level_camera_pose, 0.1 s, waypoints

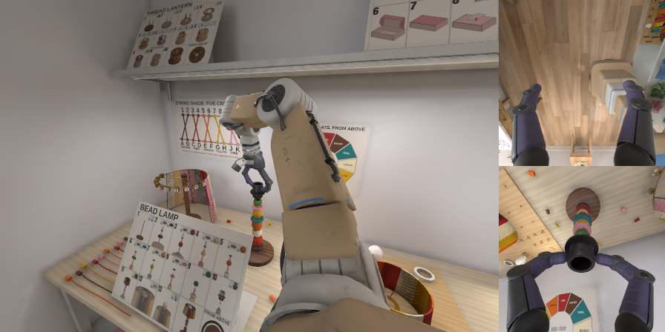R 33 309 641, 16 98 13, -67 1 75, 38, tips 0 -28 130, 0 27 131. L -517 298 -282, 0 100 0, 36 0 93, 126, tips 0 75 146, 0 -74 147. Base. Head -69 19. Camera 594, 0 33 95, 100 0 0
R508577410516598513433501575038t500500500i500500500 L371575180500600500536500593126t500500500i500500500 B500500500 E500500

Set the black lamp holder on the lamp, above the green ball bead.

R508577410501600500410501544046t500497500i500505500 L371574180500600500536500593126 E500501
